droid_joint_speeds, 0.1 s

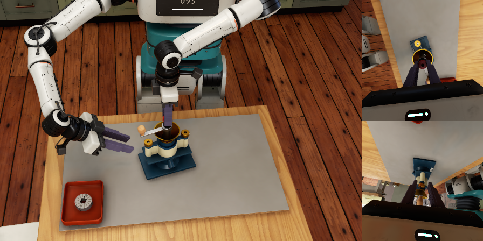R joints 73 49 -84 68 -49 81 -97, 484 -199 165, -23 71 -66, -95 -30 1, 36. L joints 117 -6 -118 76 -54 71 164, 445 -70 243, 0 0 -100, 99 10 0, 26. Torso joints 386. Base. Camera 1342 -95 1254, -66 5 -75, 4 100 3

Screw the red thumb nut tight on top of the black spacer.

[0.00, -0.01, 0.00, -0.02, 0.00, 0.01, 0.00, 0.72, -0.19, 0.09, 0.23, -0.02, -0.29, 0.16, -1.56, 1.00, 0.000, 0.000, 0.000, 0.00]
